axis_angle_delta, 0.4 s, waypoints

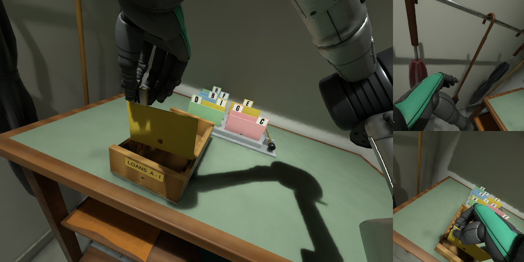R 521 -98 170, 19 15 -97, 76 -65 4, 0, tips 15 41 125, 21 55 125, 4 53 125, -13 50 122, -27 50 109. L 365 320 294, 51 -58 -63, -75 -67 1, 96, tips 15 12 123, 21 -106 124, 4 -106 125, -13 -107 122, -28 -104 102. Base. Head -33 9. Camera 283 -50 258, 68 -54 -50, -49 -84 24

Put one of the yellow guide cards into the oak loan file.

right position: 0.7 0.5 -1.9; rotation: 0.55 0.40 0.73 1.6; thumb: 0.0 0.9 -0.3; index: 0.0 -0.5 -0.2; middle: 0.0 0.0 -0.1; ring: 0.0 -0.2 -0.1
left position: 0.0 0.0 0.0
base: 0.0 0.0 0.0
head: 0.1 0.0
